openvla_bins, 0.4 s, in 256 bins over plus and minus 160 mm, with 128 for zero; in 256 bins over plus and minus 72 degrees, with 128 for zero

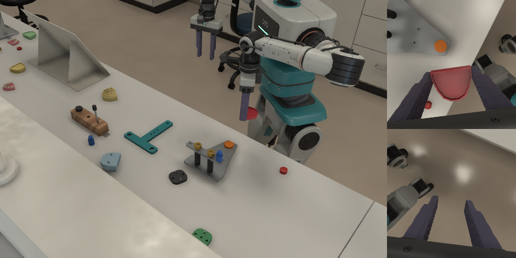R 53 -322 1680, -1 78 62, -88 -30 36, 49. L 177 -65 1357, -1 78 62, 15 -61 77, 71. Base. Camera 966, 1 -78 -62

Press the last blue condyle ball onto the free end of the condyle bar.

128 129 127 128 128 128 98 128 128 128 128 128 128 136 204 137 152
